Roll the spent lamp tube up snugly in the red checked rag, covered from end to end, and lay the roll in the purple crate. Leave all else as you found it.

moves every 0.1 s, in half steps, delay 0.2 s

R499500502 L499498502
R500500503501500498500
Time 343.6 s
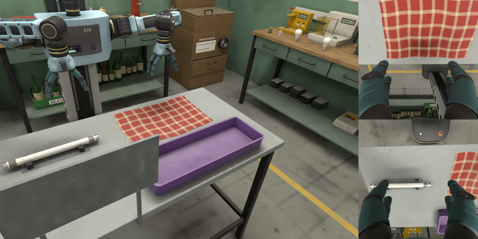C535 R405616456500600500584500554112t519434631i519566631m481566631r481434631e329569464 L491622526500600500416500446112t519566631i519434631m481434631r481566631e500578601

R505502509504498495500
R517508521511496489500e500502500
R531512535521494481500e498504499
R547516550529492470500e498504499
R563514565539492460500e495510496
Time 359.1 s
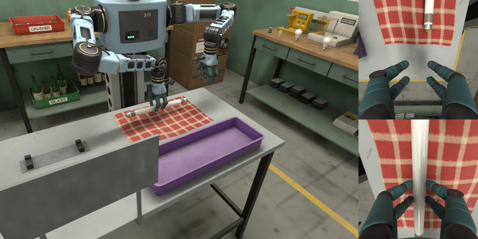C535 R487660505500600500554500416021t519484631i519521631m481521631r481484631e425588462 L545634532500600500446500584036t519526631i519474631m481474631r481526631e572567603

R498532506t500503499i500495499m500495499r500504499 L477538510
Rt500499500i500501500m500501500r500499500 L480532510
R499502502t500497500i500503500m500503500r500497500 L484524508
R497496500t500495500i500505500m500505500r500495500 L488518506
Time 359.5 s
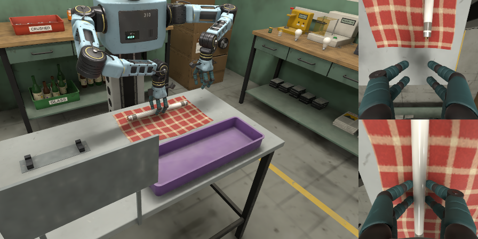C535 R487667508500600500554500416022t519483631i519522631m481521631r481483631e428592465 L542641534500600500447500584036t519526631i519474631m481474631r481526631e573569602

Rt500486499i500512499m500512499r500487499
Rt500488500i500509500m500508500r500489500 L493506502
R497498500t500493500i500503500m500504500r500492500 Le501492498
Ri500499500m500499500r500497500
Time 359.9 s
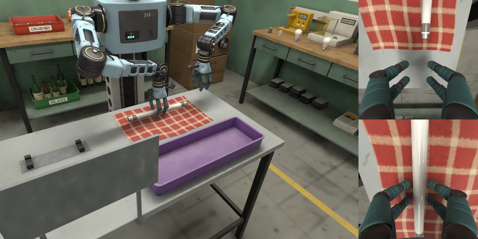C535 R487667508500600500554500416043t519472631i519531631m481530631r481473631e427592465 L540645535500600500446500584036t519526631i519474631m481474631r481526631e573570601

hold
hold
hold
R499482502 L482504501
R494466501t500504500i500496500m500496500r500504500 L463510499
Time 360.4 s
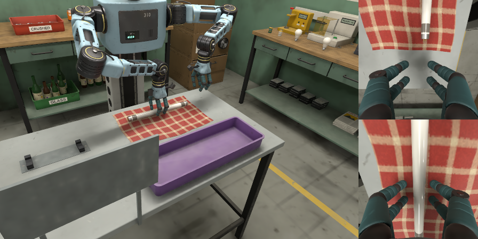C535 R487667508500600500554500416043t519470631i519530631m481530631r481470631e427592465 L540645535500600500446500584036t519526631i519474631m481474631r481526631e573570601

R477446497t500504499i500494499m500494499r500505499 L431520497
R454440494t500503500i500496500m500497500r500504500 L407528495e509504418
R422454489t500504499i500494499m500494499r500506499 L388534493e502506394
R399474486t500500501i500500501m500501500r500500501 L378538493
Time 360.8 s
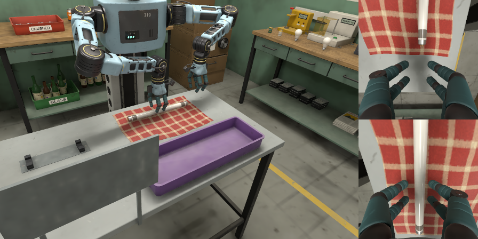C535 R486661508500600500554500416037t519474631i519527631m481526631r481473631e426590464 L534647535500600500446500584036t519526631i519474631m481474631r481526631e573570597

R387492485t500499500i500501500m500501500r500499500 L377538495
R387498485i500502500e399480486 L381536496
R403502487r500499500e411484494 L401530496
R425502492 L423524498
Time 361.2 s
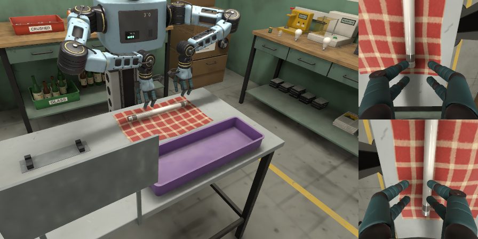C535 R470657506501600500554500416035t519474631i519525631m481525631r481475631e414586460 L515653533501600501446500584036t519526631i519474631m481474631r481526631e573572578

R454502497 L453514498
R477500500 L476506501
hold
hold
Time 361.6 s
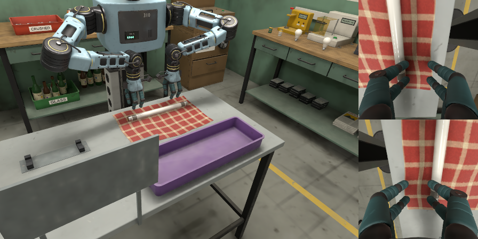C535 R459657504501600500554500416036t519474631i519526631m481526631r481474631e401584459 L503657532501600501446500584036t519526631i519474631m481474631r481526631e568578564

hold
R493516509 L494516511
R486534517 L489534517
R485548522 L487548520
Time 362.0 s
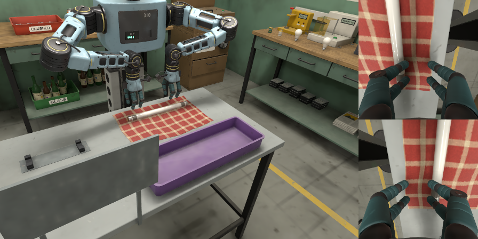C535 R459657504500600500554500416036t519474631i519526631m481526631r481474631e400584459 L503657533500600500446500584036t519526631i519474631m481474631r481526631e568578563

R488552519 L488552519e492528491
R493550512 L493550512e492526494
R495546506 L497546508e492522494
R498532503 L498532503e495516496
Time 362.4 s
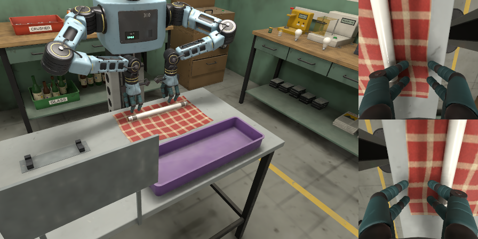C535 R457665507500600500554500416036t519474631i519526631m481526631r481474631e400588460 L501664535500600500446500584036t519526631i519474631m481474631r481526631e567582562

Le498508499
hold
hold
R500506500t500505500i500496500m500496500r500504500 L500504500t500495500i500504500m500504500r500495500
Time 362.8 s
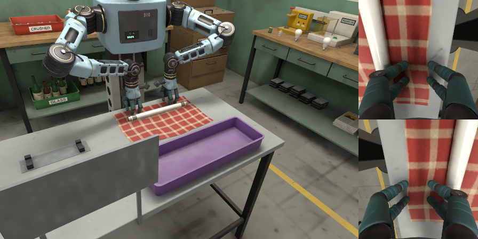C535 R456669507500600500554500416036t519474631i519526631m481526631r481474631e401590461 L501669536500600500447500584036t519526631i519474631m481474631r481526631e566585561

R502504497 L502502497
R504504495 L504502495
R505504494t500505500i500496500m500496500r500504500 L505502494t500495500i500504500m500504500r500495500
R505504494t500504500i500496500m500496500r500504500 L505502494500498500500t500495500i500504500m500504500r500495500
R503504492t500505500i500496500r500504500 L505502494t500495500i500504500
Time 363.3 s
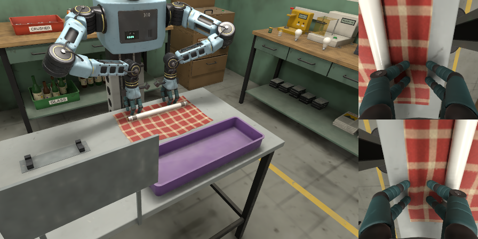C535 R457669507500600500554500416029t519478631i519523631m481523631r481477631e401590460 L501669535500600500447500585028t519521631i519477631m481477631r481521631e566585561

R503504492t500505500m500497500r500504500 L505502494t500495500i500504500m500504500r500495500
R503504492i500497501m500497501r500504500 L506502492t500495500i500504501r500495500
R505504491t500505500i500497501m500497501r500504500 L506502492t500495500i500504501m500503501
R505504491t500505500i500502501m500502501r500499500 L506502492t500495500i500504501m500503501r500495500
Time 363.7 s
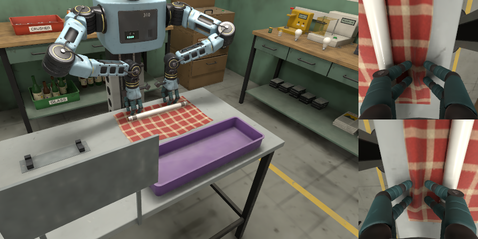C535 R457669506500600500554500416021t519482631i519520630m481520630r481479631e401590460 L501669534500600500446500584020t519517631i519481631m481480630r481517631e566584561

R506504492t500505500 L505502494t500495500i500504500m500503501r500495500
R506504492t500505500 L505502494t500495500i500504500m500504500r500495500
Rt500505500 L505502494t500495500i500504500m500504500r500495500
R502504494t500505500 Lt500495500i500504500m500504500r500495500
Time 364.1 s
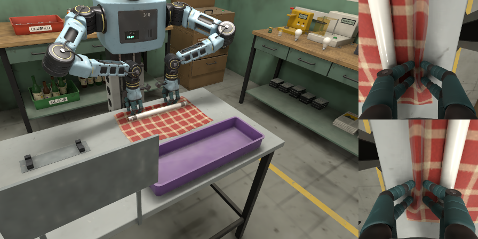C535 R458669505500600500554500416013t519487631i519517631m481517630r481481631e401590460 L502669533500600500446500584008t519511631i519486631m481485631r481512631e566584562

Rt500505500 L502502497t500495500i500504501m500504501r500495500
R501502496t500505500 L502500497t500494499i500505500m500504500r500495500
R503490492t500505500 L504488495t500493499i500506500m500504500r500495500
R506476489t500505500 L507476491t500498499i500502500m500506500r500494500
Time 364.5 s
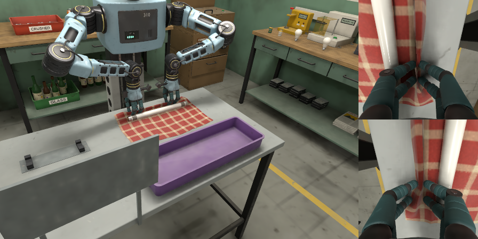C535 R459669504500600500554500416009t519493631i519518631m481518630r481479631e401590460 L503669532500600500446500584003t519508632i519489631m481489631r481507631e566584562

R511462483t500501500i500499500m500499500r500501500 L511462483i500502499
R515456478t500507496i500485495m500486495r500514496 L515458478m500508499r500494499
R520462468t500514491i500473489m500474489r500525490e503470492 L520464468t500493497i500511495m500510495r500490495e503470502
R528474458t500518488i500469484m500469484r500531485 L529474457t500485493i500523489m500521488r500478487e502470497
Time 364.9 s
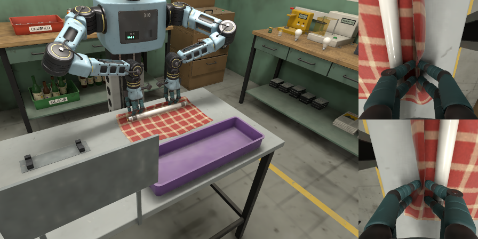C535 R460665502500600500554500416005t519498631i519519631m481519631r481480631e400587460 L504665530500600500446500584002t518507632i519489633m481490633r481506633e567581562

R534486448t500518489m500478488r500522488 L534486448t500478488i500532481m500531480r500468478e502478497
R537494443i500471484 L536494444t500478487i500534479m500534478r500466476
R536500442 L536500442i500534478r500467476
R536504444 L536504442
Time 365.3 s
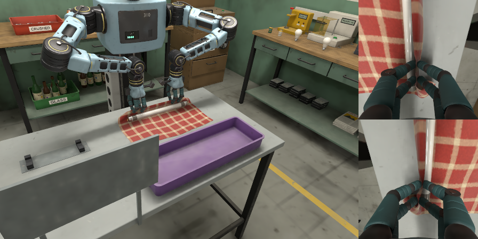C535 R464661495500600500554500416000t519499630i519514630m481507627r481492627e401583459 L509661523500600500446500584000t518505631i519490632m481490632r481505633e568577562

R534510448 L534510448
R530514452 L530514452
R527518460 L527518460
R522520466 L522524466
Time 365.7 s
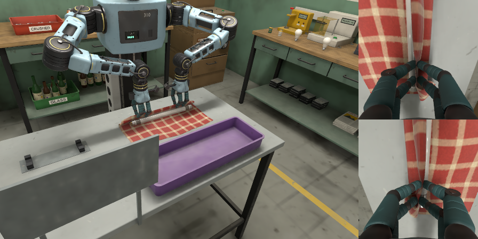C535 R470662486500600500554500416000t519499630i519514630m481507627r481492627e403583459 L514662514500600500446499584000t518505631i519490632m481490632r481505632e567577560

R514518476i500472485m500481489 L516522477
R508518483t500516491i500475487m500484491r500517491 Lt500480489i500531481m500530481r500470480
Rt500512494i500480491m500489495r500511495 Lt500484492i500526486m500524486r500475485
Rt500508496i500486495m500495498r500505498 Lt500488495i500520491m500518491r500481490
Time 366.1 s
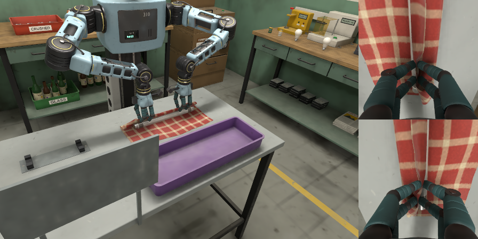C535 R473663481501600501554500416000t518500629i519514630m481507627r481492627e404584459 L517662509500600500446500584000t518505631i519490632m481490632r481505632e566578559

Rt500504499i500493498m500501501r500499501 Lt500492497i500513495m500512495r500487494
Rm500502501r500498501 Lt500493497i500513495m500511495r500488495
Rt500504499
hold
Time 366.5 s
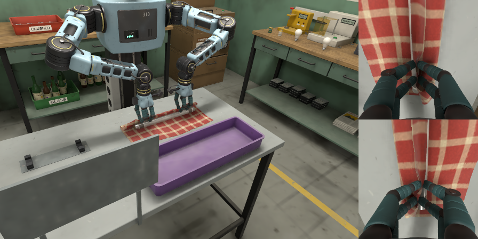C535 R474663481501600500554500416000t518499629i519515630m481507627r481491628e404584459 L518663508500600500446500584000t518505631i519489633m481490632r481506632e566578559

Ri500493498
R502516494t500499500i500496499m500504502r500498501 L504518498t500497498i500509495m500508496r500493496
R503516492t500488502i500503500m500511503r500492502 L507518495t500508500i500498498m500497499r500506499
R504514488t500479502i500509501m500517504r500486502 L506516492t500518500i500488498m500487499r500517499
R504512488t500478502i500511501m500519505r500486502 L507512491t500520500i500485499m500484500r500520500
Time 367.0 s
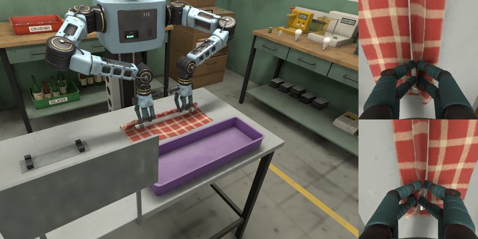C535 R474663481501600500554499416000t518499629i519515630m481507627r481489629e404584459 L518663508500600500446500584000t518505631i519489632m481490632r481506632e566578559

R502504494492500497500t500480500m500522506 L505500494492502497500t500518500i500485500m500484500r500519500
R500486500483500489500t500491500 L500484500483502489500t500508500i500490500m500489500r500511500e505484507
R495472506471500482500t500497499m500505500 L497472508471500482500t500502500i500497500m500496500r500504500e507478511
R494466508465500477500t500501500m500499500 L495468509465500477500m500501500r500499500
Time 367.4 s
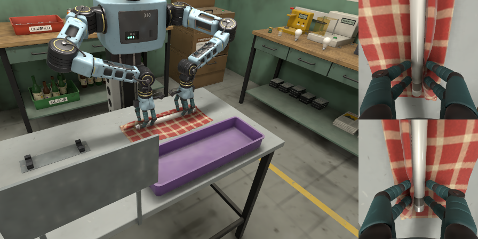C535 R475665478501600499554498416034t518474631i519524631m481525631r481475631e405584459 L519664506501600499446502584036t518526631i519475631m481474631r481525631e566578559

R494472508460500476500e488490499 L495472509461500475500
R495478509460500476500t500501500m500498500e493498499 L493478509461500475500t500499500i500501500
R493484512460500473500e499504502 L491484511459500475500i500501500
R490486515460500473500 L489486514459500475500
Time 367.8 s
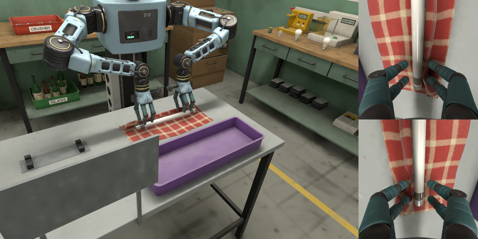C535 R475660479511598482553479418036t518473631i519525631m481527631r481474631e402582459 L519660507512598482448521582038t518527631i519473631m481473631r481527631e567576561

R490488520460500473500 L486488517459500475500
R490490520460500473500 L486490517459500475500
R490490520458500472500 L485492519459500475500e483534476
R490492520458500472500 L488492519457500474500e478536470
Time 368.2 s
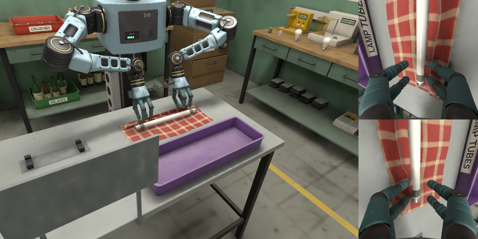C535 R473657480526587458547451427035t518474631i519526631m481526631r481474631e403585459 L518657509527587459453549574036t518526631i519474631m481474631r481526631e567579560

R490492520458500472500 L486490517457500474500
R490492520460500473500 L486490517457500474500e471552472
R490492520461500475500 L486492517460500476500e471564485
R489492517465500477500e520552520 L489494517465500477500e473568499
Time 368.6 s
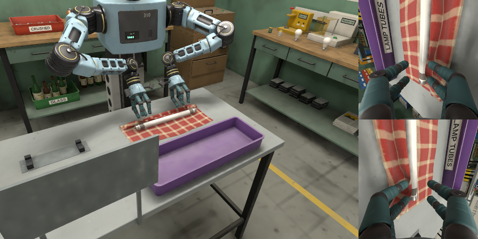C535 R472656483538570440538429441035t518474631i519526631m481526631r481474631e407591461 L517655511538571440462571560036t518526631i519474631m481474631r481526631e563586555

R492494514474500482500e508544519 L492496514472500483500e482556504
R495496509483500489500e500530513
L496498505
hold
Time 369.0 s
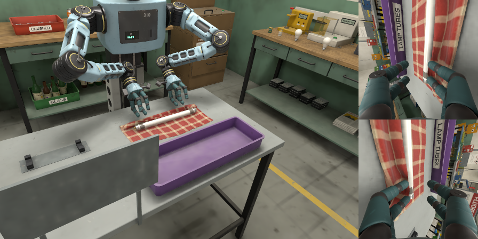C535 R471654485546553429529416455035t518474631i519526631m481526631r481474631e409598463 L515654513545554429471584545036t518526631i519474631m481474631r481526631e560595555

hold
hold
R498508503 L495506506e497514508
R496514505e489516507 L493514512e496524512
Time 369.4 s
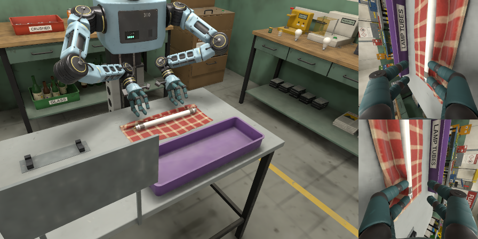C535 R471654485546551428528414457035t518474631i519526631m481526631r481474631e409599464 L515654513546552428472586543036t518526631i519474631m481474631r481526631e559595555

R495520506e485522509 L492520514e495528516
R498520503e481522511 L495520509e495526516
R504516495e481514508 L501516498e501518518
R511508483e479506504 L510508485e507508521
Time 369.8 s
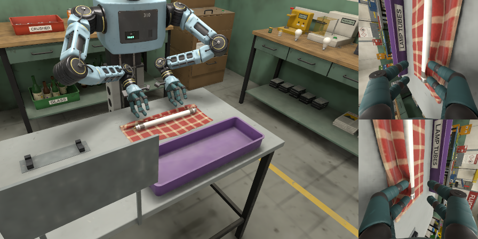C535 R470657485546551428528414457035t518474631i519526631m481526631r481474631e407602465 L514657515546552428472586543036t518526631i519474631m481474631r481526631e559599557

R520502468e476500499 L520504468500500500500e513500526
R525498459 L531500451e516496531
R522490466 L539500441e518494532
R512482481 L544498435
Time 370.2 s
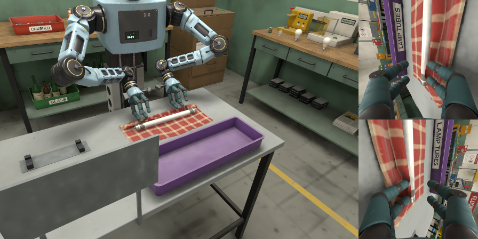C535 R472658482546551427528414457035t518474631i519526631m481526631r481474631e405603465 L516658511546552428472586544036t518526631i519474631m481474631r481526631e560600560

R505486494 L544498435
R501494498 L539498437
R504506495 L534498448
R506514489 L527498460
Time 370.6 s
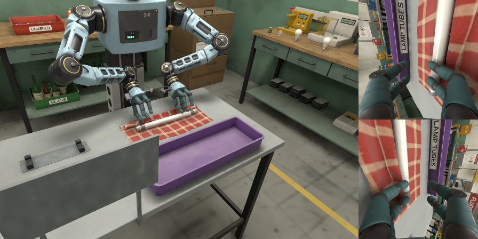C535 R475656479546551428528414457035t518474631i519526631m481526631r481474631e403601464 L523658500546552428472586544035t518525631i519474631m481474631r481525631e563598564

R511512483 L518488474e504484495
R515506478 L510480485e507480495
R523502465 L501478498
R530500452 L494486511
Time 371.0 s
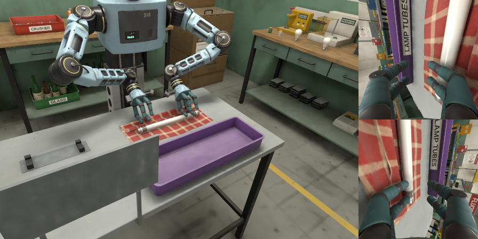C535 R476658477546551428528414457035t518474631i519526631m481526631r481474631e403601465 L527657494546552428472586544036t518526631i519474631m481474631r481525631e563596564

R537500440 L489492517
R542498434e506476489 L487498520
R542498434e509476489 L485504522
R539500437t500498501e510478490 L487510520
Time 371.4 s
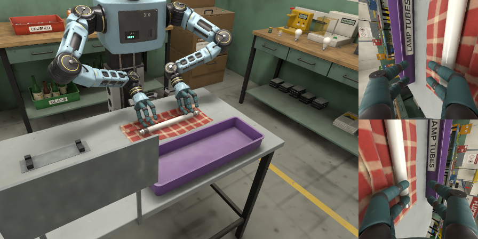C535 R481658469546551427528414457034t518475631i519526631m481526631r481475631e403599464 L526655495546552428472586543036t518526631i519474631m481474631r481526631e564594564

R534500448t500497501 L494516511
R525498459r500497501 L501516498
R515490474 L508512486
R508482483t500497500 L513506477
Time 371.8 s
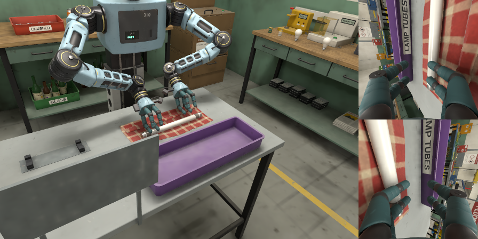C535 R488658459546551428528414457034t519476631i519526631m481526631r481475631e405595462 L525657498546552428472586543036t518526631i519474631m481474631r481526631e564596564

R502480497t500497500 L521502463
R495484509t500500499 L530498452e503482490
R490492515t500501500r500500499 L539498441e503480487
R488496519 L541498435e501480486
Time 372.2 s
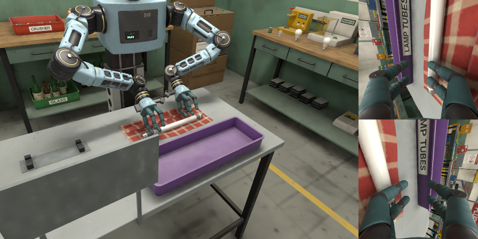C535 R489655456546551428528414457037t519472631i519526631m481526631r481474632e404594462 L527658493546552428472586543036t518526631i519474631m481474631r481525631e563596564

R488504519 L542500434e498486486
R489510517 L539498437e497486485
R494514511 L534498448
R500516500 L525498461r500502500
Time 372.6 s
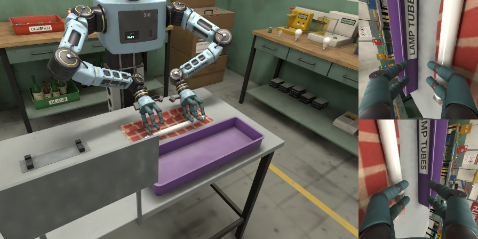C535 R487655459546551428528414457036t519474631i519526631m481526631r481474631e404594462 L534658483546552428472586543035t518525631i519474631m481474631r481525631e564593561

L516498477r500501500
R501508496
R500502500
hold
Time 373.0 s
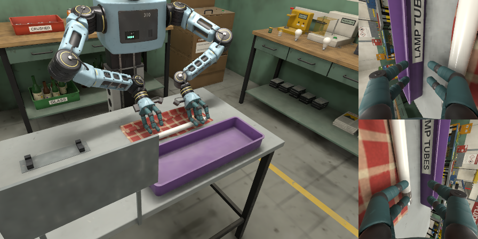C535 R487658459546551428528414457036t519474631i519526631m481526631r481474631e404595462 L538658476546552428472586544036t518526631i519474631m481474631r481526631e563592560

hold
R499478502509500505500 L499480504508500503500
R496460505517500511500 L497462508517500511500
R489452514528500517500e484454485 L488454521528500517500
R479460524535500523500e481452485 L480460538535500523500e519450515
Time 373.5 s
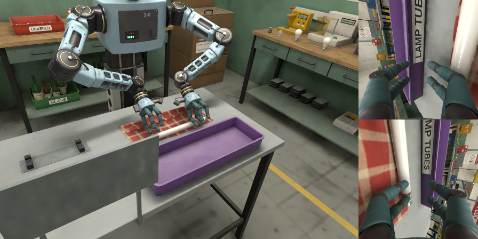C535 R487657459546553429529416455036t519474631i519526631m481526631r481474631e403594462 L539656476545554429471584545036t518526631i519474631m481474631r481526631e564590560

R472474532540500527500e481456488 L474472553539500525500e518454516
R468486538542500528500 L469486565543500526500
R465494541542500528500 L466494570543500526500
R464498543543500526500 L464500571545500527500
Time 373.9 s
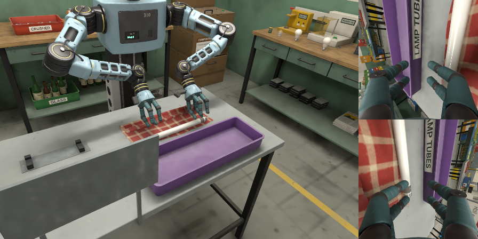C535 R485651462539569439537427442036t519474631i519526631m481526631r481474631e401588460 L536651481539569438463573558036t518526631i519474631m481474631r481526631e567584562

R462500542543500526500 L466500572545500527500
R462500542545500527500 L466502572545500527500
R462502542545500527500 L466500572545500527500e505482509
R463502540543500529500e492484497 L466502572543500529500
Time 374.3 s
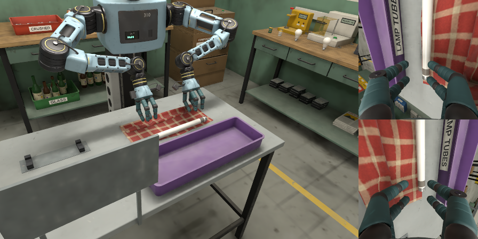C535 R478651469526588459547452426036t519474631i519526631m481526631r481474631e397584459 L530651494526588460453548574036t518526631i519474631m481474631r481526631e569580566

R463502540543500529500e497486498 L466502572543500529500
R463502540543500529500e501490498 L467502571545500527500
R466502537539500525500 L469502565540500524500
R472502529532502520500 L474502553534500522500
